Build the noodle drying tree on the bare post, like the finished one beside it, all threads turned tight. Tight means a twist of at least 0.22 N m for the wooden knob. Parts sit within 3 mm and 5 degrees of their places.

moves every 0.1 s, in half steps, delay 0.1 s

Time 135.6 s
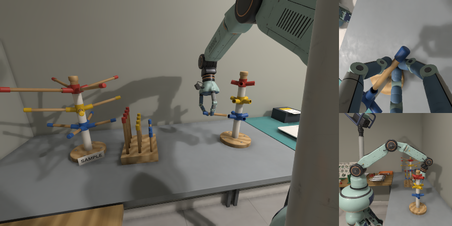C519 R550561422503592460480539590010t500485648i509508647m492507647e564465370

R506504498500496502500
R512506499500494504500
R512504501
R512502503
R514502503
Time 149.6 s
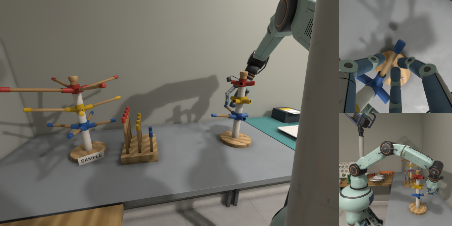C519 R588557451459591498590541516018t500471647i510506648m491505647e594469373

R461460526518476503500
R424462528524466505500
R397468523526462507500
R381472512525460511500
R374476495523460515500
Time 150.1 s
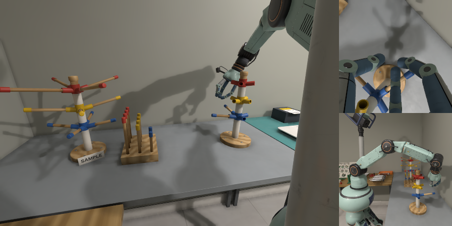C519 R566548457453588504577539551018t500472647i510506648m491505647e586465372

R373482481521460517500
R372488467517462519500
R378494453513466523500
R381498442511468525500
R390504430509470526500
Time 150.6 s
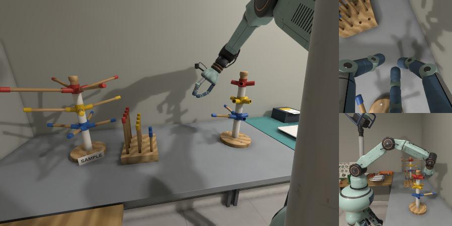C519 R531545447437578498547540579018t500472647i510506648m491505647e574459368

R398512420507472526500
R409520413503476528500
R417528401500478530500
R430536394500482532500
R442542389498486532500
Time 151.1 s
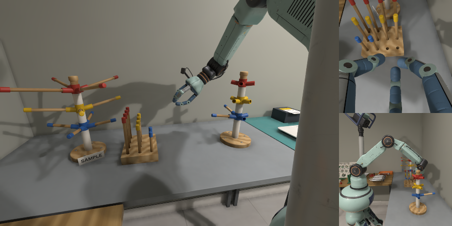C519 R506550421421559485517545588018t500472647i510506648m491505647e567456365

R460552388498490534500
R476564387502494536500
R493574400510498541500
R508580426522500543500
R516578459534500542500
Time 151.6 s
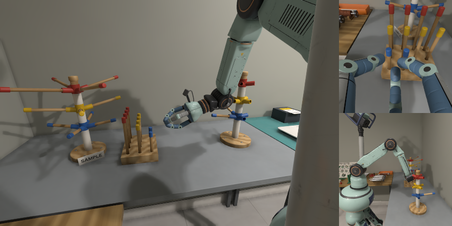C519 R501569392404526486496537593018t500472647i510506648m491505647e565467372

R515568491546498543500
R503550512548494539500
R485534517542492530500
R469516512529492520500
R460506502
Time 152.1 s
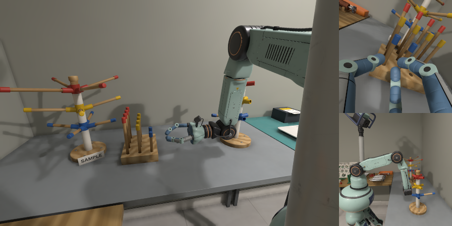C519 R498578394401504486486501599018t500472647i510506648m491505647e564491381

R466502496
R482500497
R496500500500500500500
hold
hold
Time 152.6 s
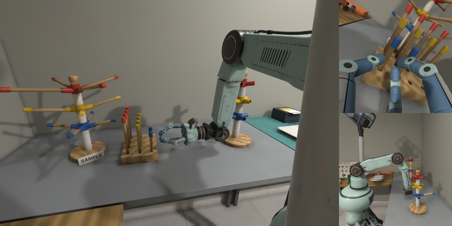C519 R494579394401503485485500599018t500472647i510506648m491505647e561492381

R484500495
R468502492
R462504492
R462504492500500498500
R468502494
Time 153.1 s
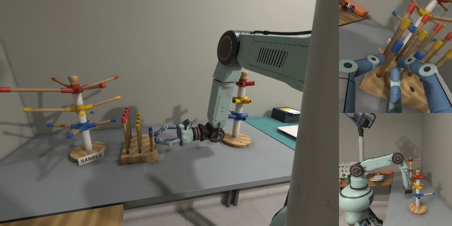C519 R486579392401504485485500599018t500472647i510506648m491505647e555492380

R476500495
R488500497
hold
R500500500
hold
Rt500502501
hold
Rt500502501
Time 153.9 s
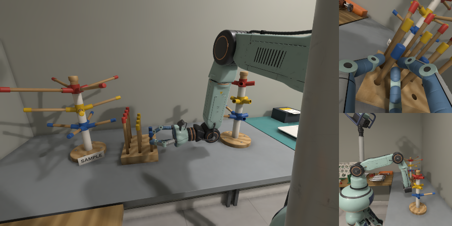C519 R483579392401504485485500599017t500473647i510506648m491505647e553492379

Rt500503501
hold
Rt500503501
Rt500503501
Rt500504500
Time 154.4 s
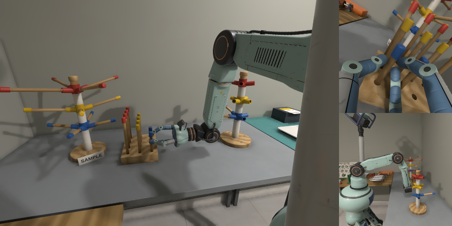C519 R483579392401504485485500599014t500476649i510506648m491505647e553492379

Rt500505499
Rt500506499
Rt500506499
Rt500506499
Rt500507498i501499499
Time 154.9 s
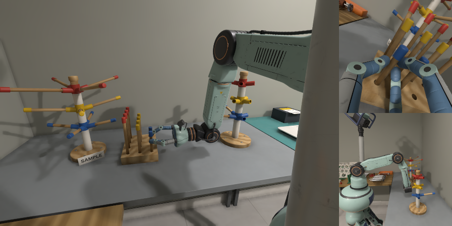C519 R483579392401504485485500599012t500481649i510507648m491506647e553492379

Rt500508497i501499499m500498499
Rt500509496m500497499
R500496500t500510496i501499500m500495499
R500478498t500510495i501499500m501494499
R500460496
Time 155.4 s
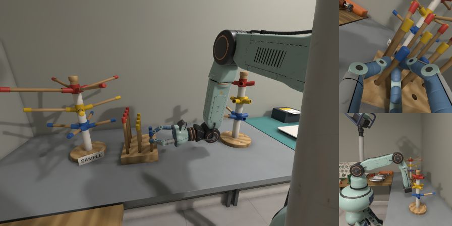C519 R483578392401504485485500599011t500484648i510509647m491507647e553490379

R502450494
R505450490502498496500t500506499m501495499
R519464479511492485500t500505500i501499500
R538478464519486473500
R562486455526474465500t500508497
